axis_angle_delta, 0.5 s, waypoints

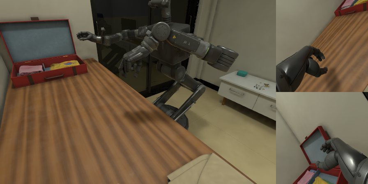R 570 -472 236, 99 6 -8, 9 -92 38, 44, tips 15 17 124, 21 76 125, 4 76 125, -12 77 121, -28 78 109. L 536 325 193, 10 -4 -99, -93 35 -10, 30, tips 15 -24 125, 24 -69 125, 6 -69 125, -10 -40 66, -21 -39 59. Base. Camera 839 884 471, -45 -74 -51, -85 52 0

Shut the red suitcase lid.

right position: 0.5 -6.2 -0.6; rotation: 0.63 -0.22 -0.75 33.1; gripper: 4.5; thumb: 0.0 0.0 0.0; index: 0.0 0.0 0.0; middle: 0.0 0.0 0.0; ring: 0.0 0.0 0.0; little: 0.0 0.0 0.0
left position: 0.0 0.0 0.0; gripper: 3.0; thumb: 0.0 0.0 0.0; index: 0.0 -0.1 0.0; ring: 0.0 0.0 -0.1; little: 0.0 0.0 0.0
